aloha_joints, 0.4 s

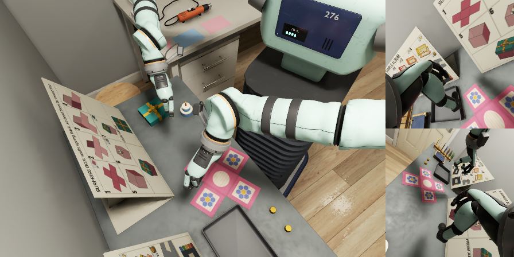R joints 35 83 -36 125 98 -53 13, 415 -239 159, 1 6 -100, 65 76 5, 32, tips 13 6 94, 13 66 92, 5 37 62. L joints 101 27 -92 87 87 -83 116, 537 -33 167, -6 0 -100, -100 -4 6, 25, tips 13 -12 91, 14 -63 91, 5 -37 62. Torso joints 265. Base. Camera 710 125 731, -40 -38 -83, -62 78 -6
[1.762, 0.476, -1.608, 1.522, 1.520, -1.448, 2.022, 0.31, 0.013, -0.012, 0.091, 0.014, -0.063, 0.091, 0.005, -0.037, 0.062, 0.614, 1.456, -0.635, 2.185, 1.708, -0.919, 0.220, 0.40, 0.013, 0.006, 0.094, 0.013, 0.066, 0.092, 0.005, 0.037, 0.062, 0.265, 0.000, 0.000, 0.000]

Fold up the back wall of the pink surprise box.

[1.661, 0.412, -1.641, 1.437, 1.422, -1.384, 2.017, 0.28, 0.013, -0.015, 0.091, 0.014, -0.062, 0.091, 0.005, -0.037, 0.061, 0.684, 1.166, -0.758, 2.013, 1.759, -1.005, -0.110, 0.27, 0.013, 0.012, 0.090, 0.014, 0.058, 0.092, 0.005, 0.037, 0.062, 0.265, 0.000, 0.000, 0.000]
